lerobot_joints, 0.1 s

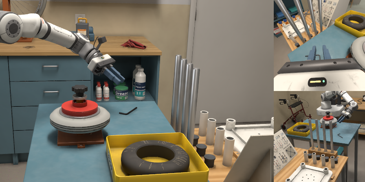R joints -47 64 48 -60 75 -74, 704 426 141, 67 -51 -54, -61 -79 0, 22. Torso joints 489. Base. Camera 511 -932 534, 18 94 -30, 98 -18 4
{"j1.pos": -47.5, "j2.pos": 63.6, "j3.pos": 48.0, "j4.pos": -60.5, "j5.pos": 74.5, "j6.pos": -73.7, "grip.pos": 20, "t1.pos": 488.7, "forward.pos": 0.0, "left.pos": 0.0, "turn_left.pos": 0.0}

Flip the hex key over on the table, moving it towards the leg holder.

{"j1.pos": -47.7, "j2.pos": 68.2, "j3.pos": 49.6, "j4.pos": -64.2, "j5.pos": 70.7, "j6.pos": -67.8, "grip.pos": 20, "t1.pos": 488.8, "forward.pos": 0.0, "left.pos": 0.0, "turn_left.pos": 0.0}
